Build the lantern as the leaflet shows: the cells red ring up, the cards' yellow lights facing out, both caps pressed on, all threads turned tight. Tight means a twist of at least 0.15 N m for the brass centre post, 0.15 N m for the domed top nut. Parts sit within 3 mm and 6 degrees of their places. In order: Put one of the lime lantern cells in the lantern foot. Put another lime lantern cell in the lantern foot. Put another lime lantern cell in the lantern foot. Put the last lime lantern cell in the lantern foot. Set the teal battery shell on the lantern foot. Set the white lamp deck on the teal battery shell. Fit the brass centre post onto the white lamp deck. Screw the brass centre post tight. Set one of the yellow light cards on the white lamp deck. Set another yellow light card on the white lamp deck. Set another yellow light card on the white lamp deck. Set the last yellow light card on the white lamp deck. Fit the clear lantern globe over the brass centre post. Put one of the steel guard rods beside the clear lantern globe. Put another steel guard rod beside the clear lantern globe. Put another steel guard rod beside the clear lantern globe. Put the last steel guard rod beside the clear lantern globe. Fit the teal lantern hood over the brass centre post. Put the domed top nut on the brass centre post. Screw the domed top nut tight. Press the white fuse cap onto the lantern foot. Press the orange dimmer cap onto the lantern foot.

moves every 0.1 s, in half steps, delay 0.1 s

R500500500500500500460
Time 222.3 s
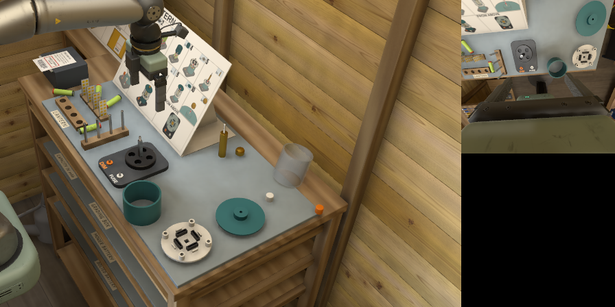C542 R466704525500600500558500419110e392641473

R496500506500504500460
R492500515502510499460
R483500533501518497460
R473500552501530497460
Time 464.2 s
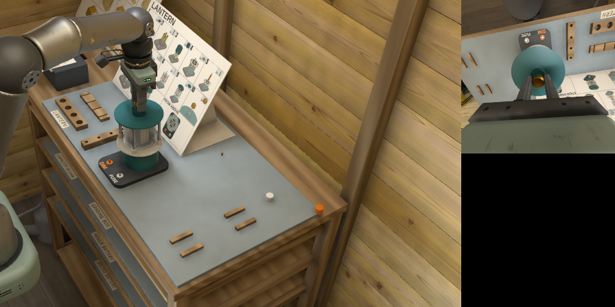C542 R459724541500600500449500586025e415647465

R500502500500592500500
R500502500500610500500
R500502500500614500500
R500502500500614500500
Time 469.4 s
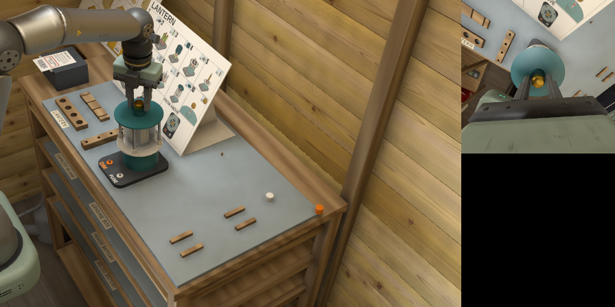C542 R459725541500600500599500485033e405644473

R500500500500386500500e514502488
R500500500500388500500
R500500500500388500500
R500500500500386500500
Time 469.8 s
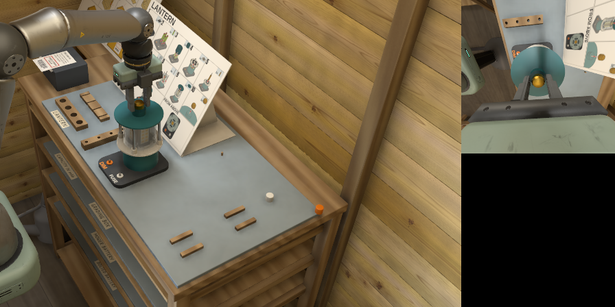C542 R459725541500600500575500566033e407644470

R502500499500386500500
R500500500500388500500e524508481
R500500500500388500500
R502500499500394500487
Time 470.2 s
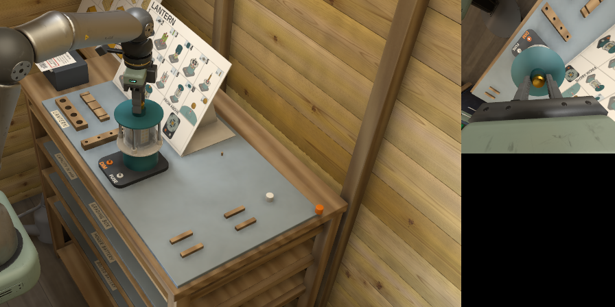C542 R459725541500600500497500600033e411645467

R500500500500436500500
R498500501500478500500
hold
R500502500500508500500
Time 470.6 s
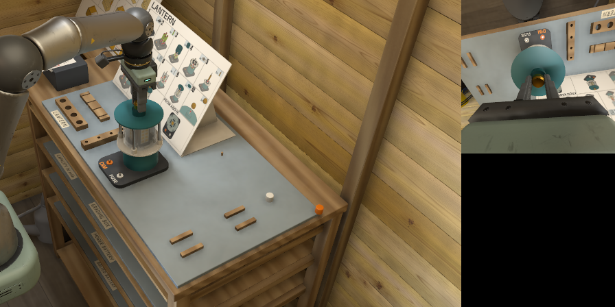C542 R459725541500600500448500586026e415647465

R500502500500550500493
R500502500500594500504
R500502500500612500500
R500502500500612500500
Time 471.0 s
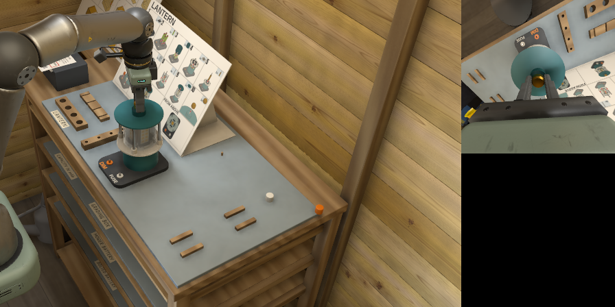C542 R459725541500600500483500599025e412645467

R500502500500612500500
R500502500500614500500
R500502500500614500500
R500502500500614500500
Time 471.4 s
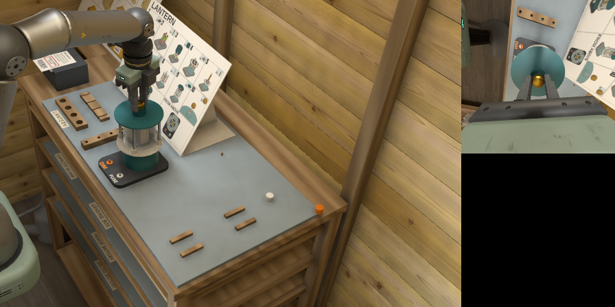C542 R459725542500600500565500576025e408644470

R499502498500614500500
R499502498500612500500
R499502498500612500500
R500502500500614500500
